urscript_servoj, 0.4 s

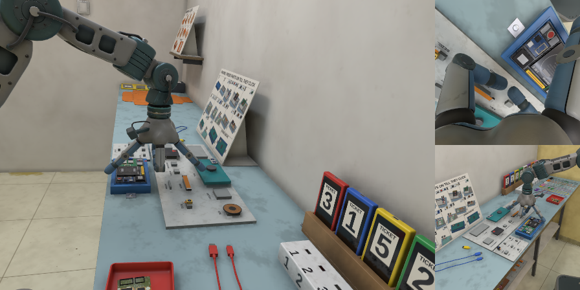R joints 69 -70 24 95 3 61 -70, 528 -153 39, 1 -2 -100, 35 93 -2, 7, tips 0 -13 127, 124 0 138, 0 13 127, -124 0 138. Torso joints 430. Camera 178 -834 389, 60 74 -31, 80 -60 11
servoj([1.2019, -1.2279, 0.4134, 1.6636, 0.0463, 1.0569, -1.2225])
rq_move(243)
set_thumb([0.000, -0.013, 0.127])
set_index([0.124, 0.000, 0.138])
set_middle([0.000, 0.013, 0.127])
set_ring([-0.124, 0.000, 0.138])
set_torso([0.430])

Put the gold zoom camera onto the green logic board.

servoj([1.2128, -1.0137, 0.5128, 1.5141, 0.0966, 1.1073, -1.4961])
rq_move(244)
set_middle([0.000, 0.014, 0.127])
